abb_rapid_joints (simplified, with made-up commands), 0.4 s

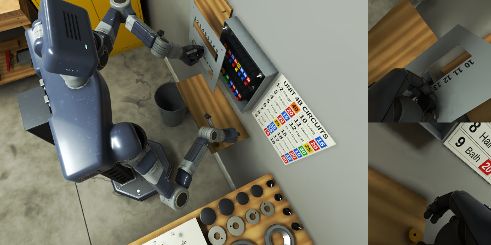R joints 63 40 -95 91 2 -56 56, 550 -237 925, 17 -4 -99, 96 -20 17, 39, tips 15 20 124, 24 74 126, 6 74 125, -10 40 67, -22 39 59. L joints 45 85 -90 118 35 -77 -103, 554 152 1207, 100 -2 -1, 1 0 100, 11, tips 15 -36 122, 23 -61 124, 4 -63 124, -10 -42 56, -21 -38 55. Torso joints 717. Base. Camera 141 -443 1989, 20 34 -92, 90 -44 3
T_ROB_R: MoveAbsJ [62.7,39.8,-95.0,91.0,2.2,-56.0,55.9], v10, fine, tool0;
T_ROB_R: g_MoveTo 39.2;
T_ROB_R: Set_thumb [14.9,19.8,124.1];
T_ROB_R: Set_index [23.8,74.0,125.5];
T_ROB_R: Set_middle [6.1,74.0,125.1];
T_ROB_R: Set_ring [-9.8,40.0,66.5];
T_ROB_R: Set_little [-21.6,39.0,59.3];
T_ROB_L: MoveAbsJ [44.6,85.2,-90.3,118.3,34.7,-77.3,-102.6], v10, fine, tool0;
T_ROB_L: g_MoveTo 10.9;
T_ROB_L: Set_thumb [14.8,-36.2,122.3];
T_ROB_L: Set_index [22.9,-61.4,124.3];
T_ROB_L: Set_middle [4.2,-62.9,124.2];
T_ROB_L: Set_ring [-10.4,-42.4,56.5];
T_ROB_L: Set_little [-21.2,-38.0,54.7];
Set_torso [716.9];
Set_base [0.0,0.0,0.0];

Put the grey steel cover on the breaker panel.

T_ROB_R: MoveAbsJ [62.9,39.7,-95.1,91.2,2.1,-56.0,55.9], v10, fine, tool0;
T_ROB_R: g_MoveTo 39.5;
T_ROB_R: Set_thumb [15.5,19.2,124.5];
T_ROB_R: Set_index [24.2,73.8,125.9];
T_ROB_R: Set_middle [6.1,74.1,125.1];
T_ROB_R: Set_ring [-9.9,40.5,66.0];
T_ROB_R: Set_little [-20.9,38.7,59.8];
T_ROB_L: MoveAbsJ [22.8,84.8,-89.6,110.6,32.4,-88.2,-94.2], v300, fine, tool0;
T_ROB_L: g_MoveTo 0.0;
T_ROB_L: Set_thumb [17.6,-63.1,110.1];
T_ROB_L: Set_index [21.4,-47.2,119.7];
T_ROB_L: Set_middle [4.9,-47.0,116.8];
T_ROB_L: Set_ring [-10.6,-42.2,56.2];
T_ROB_L: Set_little [-19.7,-38.5,54.3];
Set_base [-0.2,-0.1,0.0];
